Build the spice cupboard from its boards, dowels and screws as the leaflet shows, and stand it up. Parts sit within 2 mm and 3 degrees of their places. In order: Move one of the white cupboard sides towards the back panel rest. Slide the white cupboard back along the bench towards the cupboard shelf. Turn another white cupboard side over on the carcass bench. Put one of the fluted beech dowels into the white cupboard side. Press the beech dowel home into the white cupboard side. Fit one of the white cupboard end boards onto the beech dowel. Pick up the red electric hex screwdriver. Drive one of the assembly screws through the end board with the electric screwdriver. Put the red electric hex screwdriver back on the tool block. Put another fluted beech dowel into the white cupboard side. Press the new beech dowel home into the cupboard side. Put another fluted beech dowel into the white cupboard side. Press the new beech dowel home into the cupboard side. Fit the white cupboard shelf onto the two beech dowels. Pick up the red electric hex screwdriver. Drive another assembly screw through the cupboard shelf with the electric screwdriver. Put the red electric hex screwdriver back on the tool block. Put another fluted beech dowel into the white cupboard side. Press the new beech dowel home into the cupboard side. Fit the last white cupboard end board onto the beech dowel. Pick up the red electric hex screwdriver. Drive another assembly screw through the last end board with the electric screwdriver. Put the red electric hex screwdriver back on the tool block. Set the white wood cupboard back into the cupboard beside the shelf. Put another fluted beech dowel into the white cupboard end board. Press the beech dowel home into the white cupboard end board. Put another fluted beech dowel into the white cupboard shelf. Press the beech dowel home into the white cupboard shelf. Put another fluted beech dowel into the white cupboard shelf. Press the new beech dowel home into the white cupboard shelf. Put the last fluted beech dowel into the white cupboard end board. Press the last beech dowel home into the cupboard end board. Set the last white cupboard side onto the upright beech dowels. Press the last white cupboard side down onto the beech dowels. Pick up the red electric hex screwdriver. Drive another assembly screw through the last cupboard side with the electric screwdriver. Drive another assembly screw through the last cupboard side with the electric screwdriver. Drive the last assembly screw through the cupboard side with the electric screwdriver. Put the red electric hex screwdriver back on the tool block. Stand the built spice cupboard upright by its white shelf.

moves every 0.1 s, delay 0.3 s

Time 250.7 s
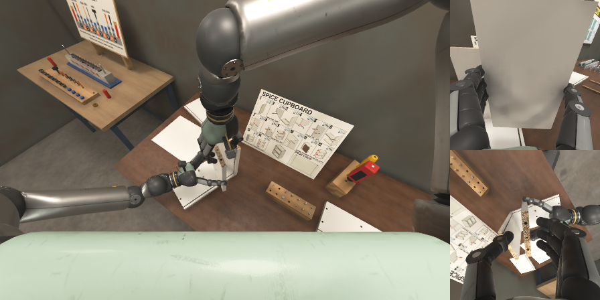C557 R499604319500600500406500466039t500471644i523528646m500527646r477528647e569506316 L493643328594498535535500406126t500577644i523429646m500430646r477430646e375593273 E500557

hold
R501509497
R500521497499500499500
R500530497
R501534498 Lt500444506i500523505r500530504
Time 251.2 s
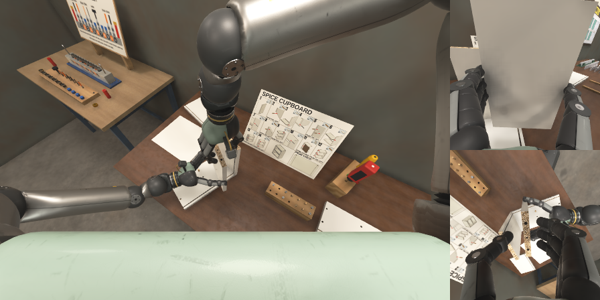C557 R499605319500600500406500466039t500470645i523528646m500527646r477528647e569506316 L493643328594498535535500406126t500577644i523429646m500430646r477430646e375593274 E500557

R502537498
R502538499e491521509
R501536499e492521508
R501532499
R502525498
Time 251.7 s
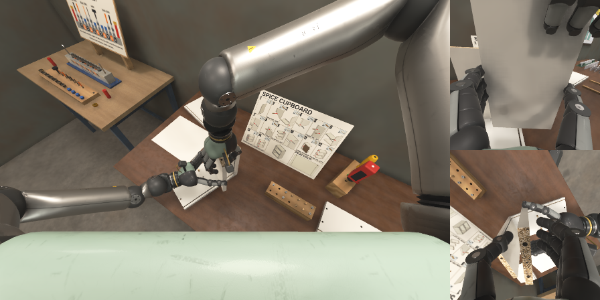C558 R499623318502600499406501465040t500470645i523528646m500527646r477528647e565517321 L493643328594498535535500406126t500577644i523429646m500430646r477430646e375593273 E500557

R502516499
R501508499
hold
hold
hold
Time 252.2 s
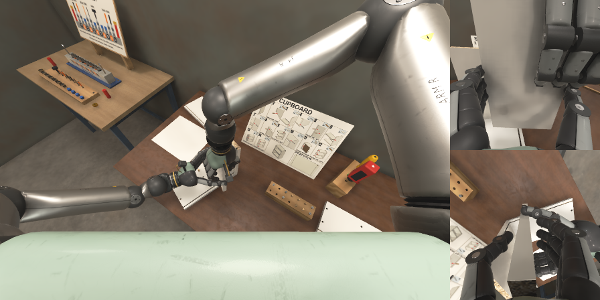C558 R500637318502600499406501465040t500470645i523528646m500527646r477528647e562526325 L493643328594498535535500406126t500577644i523429646m500430646r477430646e375593273 E500557

hold
Rt500501500i500499500m500498500r500498500
Rt500504500i500495500m500495500r500495500
hold
Rt500504500m500495500r500495500
Rt500504500i500496500m500495500r500495500
Rt500504500i500496500m500495500r500495500
Rt500504500i500496500m500495500r500495500
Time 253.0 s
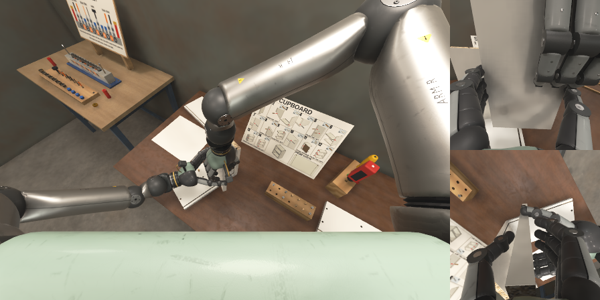C558 R499637318501600499406501465033t500473645i523524646m500523646r477524647e562527325 L493643328594498535535500406126t500577644i523429646m500430646r477430646e375593273 E500557

Rt500504500i500496500m500495500r500495500
Rt500504500i500496500m500495500r500495500
Rt500504500i500496500m500495500r500495500
Rt500504500i500496500m500495500r500495500 Li500522505r500531505
Rt500504501i500496501m500501500r500500499
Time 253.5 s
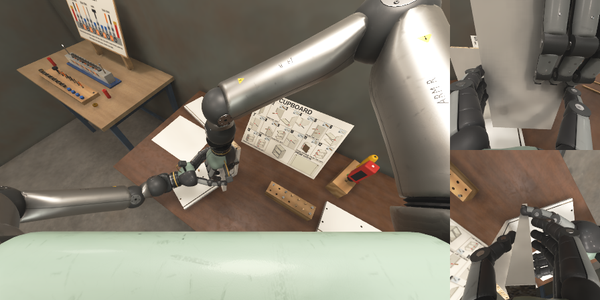C558 R499637318501600499406501465021t500478644i523519646m500517647r477517647e562527325 L493643328594498535535500406126t500577644i523429646m500430646r477430646e375593273 E500557

Rt500504500i500496500m500501499r500501499
Rt500504500i500495500
Rt500501500i500499500m500499500r500499500
Rt500515493i500491496m500490497r500491497
Rt500529483i500482491m500482493r500483493
Rt500538474i500476488m500477490r500477490
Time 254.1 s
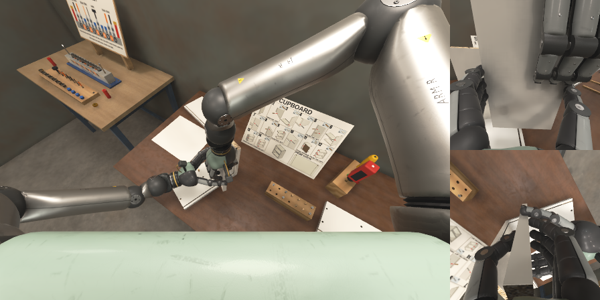C558 R499637318501600499406501465014t500483645i523514647m500515646r477515646e562527325 L493643328594498535535501406126t500577644i523429646m500430646r477430646e375593273 E500557

Rt500536475
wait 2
Rt500535476 Lt500472507i500511503m500514503r500516503
Lt500501500i500500501m500500501r500500501
Li500499500m500499500r500499500
hold
Lt500499500i500500501m500500501r500500501
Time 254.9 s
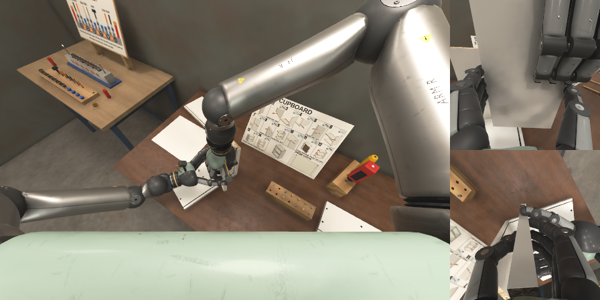C558 R499637318501600499406501465009t500486643i523513646m500513646r477513646e562527325 L494643328594498535535500406126t500577644i523429646m500429646r477429646e375593273 E500557

Lt500500499i500499500m500499500r500499500
Lt500504497i500495498m500495499r500495499
L501500499t500508495i500491495m500491496r500491496
Lt500510493i500489494m500489494r500488494
Rt500534478m500477489r500477489 Lt500509493i500490493m500489493r500489493
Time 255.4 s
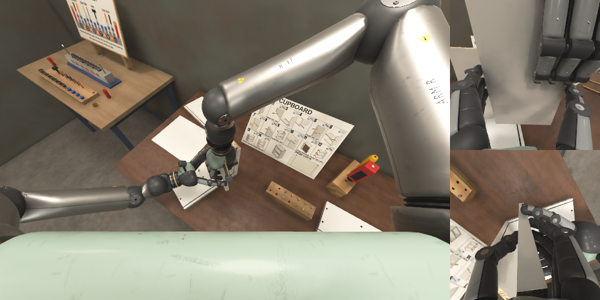C558 R499637318501600499406501465009t500486643i523513646m500513646r477514646e562527325 L493643328594498535535500406126t500579643i523426646m500427646r477427646e375593273 E500557

Lt500505497m500493495
Lt500502499
Li500498499
hold
hold
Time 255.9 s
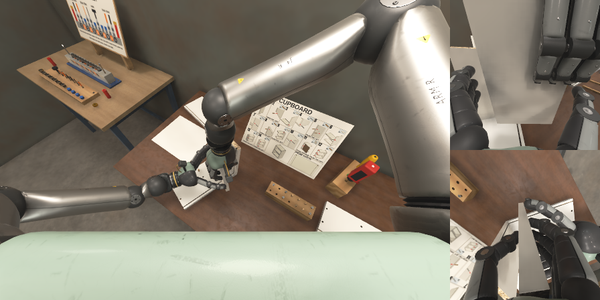C558 R499637318502600499406501465009t500487643i523513646m500513646r477514646e562527325 L493643328594498535535500406126t500590636i523414639m500414639r477414639e375593273 E500557

hold
L491499495t500496502i500504502m500503502r500503502
L479499490t500495504i500506504m500505504r500505504
L467500487500500501500
L461499487502500503500t500496503i500504503m500505503r500505503
L457496494510499510500t500494504i500505503m500506504r500506504
L457494503517499517500t500492504i500505503m500506503r500506503
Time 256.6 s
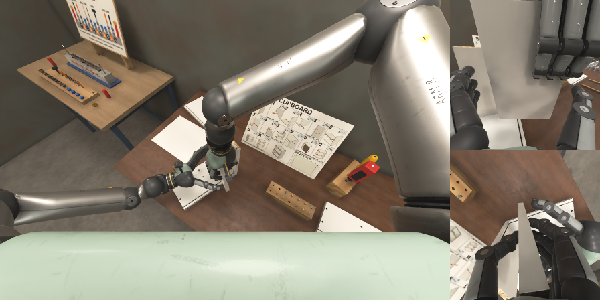C558 R499637318501600499406501465009t500487643i523513646m500513646r477514646e561527325 L489643326594498535535501406126t500587637i523415639m500415640r477415640e372591271 E500557

L458492509521500521500i500505503m500505503r500505503
L461492511522501523500t500495503i500504503m500506503r500506503
L461492512523502525500i500505503m500505502r500505502
L461491512522504525500t500498501i500506501m500505501r500505501
Rt500533479r500476488 L461491512521506525500t500496501i500507501m500504500r500504500
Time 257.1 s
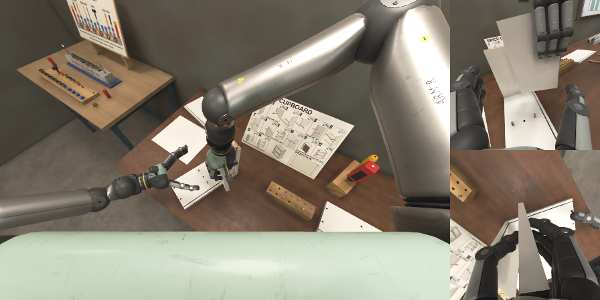C557 R499637318502600499406501465009t500487643i523513646m500513646r477514646e562527325 L466642326592512537533529410126t500579643i523422644m500422645r477422645e362574261 E500557

L462492512521507525500t500495501i500505500m500505500r500505500
L462492512520508526500i500505500m500505500r500505500
L462492512519509526500i500505500m500505500r500505500
L462492512518511525500t500496500i500505500m500505500r500505500
L461492512517512526500t500496500i500505500m500505500r500505500
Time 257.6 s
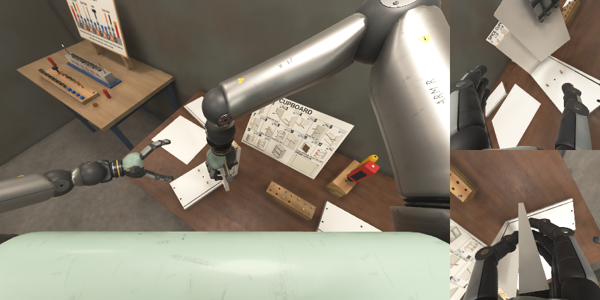C557 R500637318502600499406501465009t500486643i523513646m500513646r477514646e562527325 L444638333583537541502572431126t500575645i523430647m500430646r477430646e357559250 E500557

L462491512516514526500t500496500i500504500m500505500r500505500
L462491512515515526500t500496500i500504500m500505500r500505500
L462492512514516525500t500496500i500504500m500505500r500505500
L462492512513517526500t500496500i500504500m500505500r500505500
L462492512511518526500t500496500i500505500m500505500r500505500
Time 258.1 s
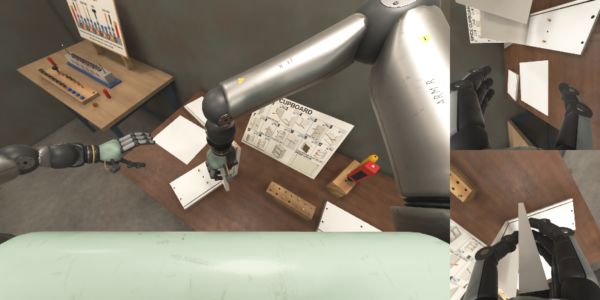C557 R500637318502600499406501465009t500486643i523513646m500513646r477514646e562527325 L422635340568560542452580463114t500569645i523438647m500438647r477438647e356551244 E500557

L462492513510520525500t500495499i500505500m500505500r500505500
L463492513509521525500t500495499i500505500m500505500r500505500
L464493512508521525500t500495499i500505500m500505500r500505500
Rt500533480m500476488r500476487 L463492512506522525500t500495500i500505500m500505500r500505500
L462492513505523525500t500495500i500505500m500505500r500505500
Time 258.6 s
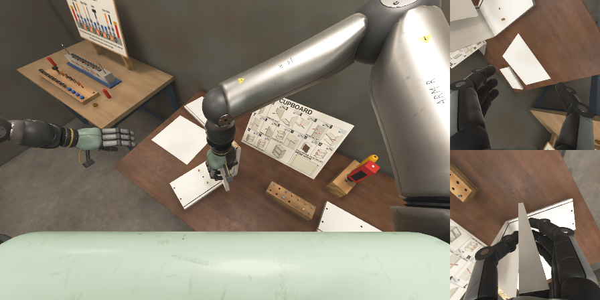C557 R500637318501600499406501465009t500486643i523513646m500513646r477514646e562527325 L399631347548578540414551503101t500563645i523444647m500445647r477445647e356551246 E500557

L463492513503523524500t500495500i500505500m500505500r500505500e504501525
L463493512502524524500t500495500i500505500m500505500r500505500e504499526
L463493513500525523500t500494500i500505500m500505500r500505500
L463494513499524523500t500494500i500505500m500505500r500505500
L463493513498524522500t500494500i500505500m500505500r500505500
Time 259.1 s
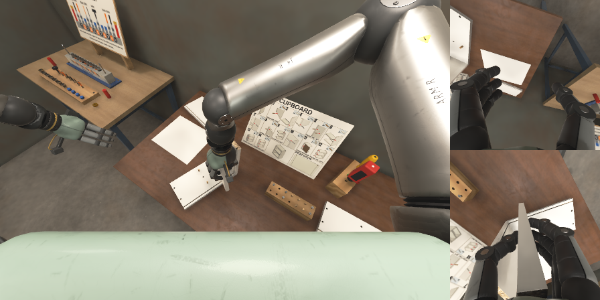C558 R500638318502600499406501465009t500486643i523513646m500513646r477513646e562527325 L378629354524591534411507545087t500557645i523451647m500452647r477452646e357553255 E500557

L465493511496523520500t500495500i500505500m500505500r500505500
L474494509496518516500t500495500i500505500m500505500r500505500
L483496506497512512500t500495500i500505500m500505500r500505500
L492498502499507507500t500495500i500505500m500505500r500505500
L498498500500502502500t500495500i500505500m500505500r500505500
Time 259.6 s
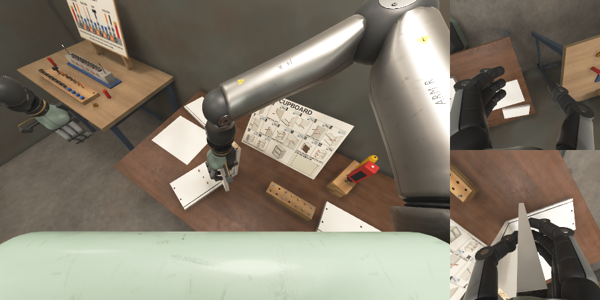C558 R500638318502600499406501465009t500486643i523513646m500513646r477513646e562527325 L356626361500597526444478580073t500550645i523458647m500459646r477459646e361552269 E500557

Lt500495500i500505500m500505500r500505500
Lt500495500i500505500m500505500r500505500
Lt500495500i500505500m500505500r500505500
Lt500495500i500505500m500505500r500505500
R499499500501499500500 L502499499t500495500i500505500m500505500r500505500
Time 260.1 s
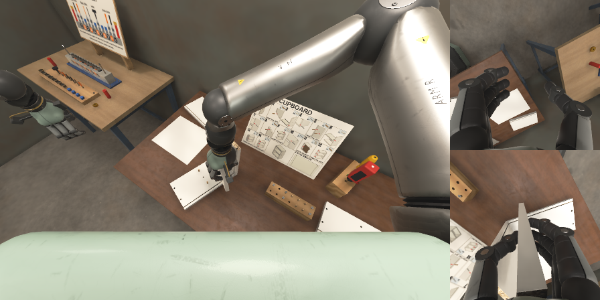C558 R500638318501600499406501465009t500486643i523513646m500513646r477513646e562527325 L351625362493597524456475586060t500543645i523465647m500466647r477466646e362552272 E500557

R493501502501496500500 Lt500495500i500505500m500505500r500505500
R484504506501493501500 Lt500495500i500505500m500505500r500505500
R475507510501490501500 Lt500495500i500505500m500505500r500505500
R471508512500488501500 Lt500495500i500505500m500505500r500505500
R472508512500487501500 Lt500495500i500505500m500505500r500505500
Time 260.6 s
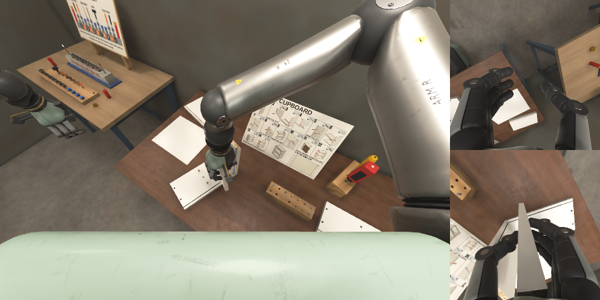C558 R498638319502600499407501463009t500486643i523513646m500513646r477513646e560528325 L351625363493597524456475586046t500537645i523472647m500473647r477473647e362552272 E500557

R477506510501489501500 Lt500495500i500505500m500505500r500505500
R483504506501492501500 Lt500495500i500505500m500505500r500505500
R490501503501495501500 Lt500495500i500505500m500505500r500505500
R497499501 Lt500495500i500505500m500505500r500505500
Lt500495500i500505500m500505500r500505500
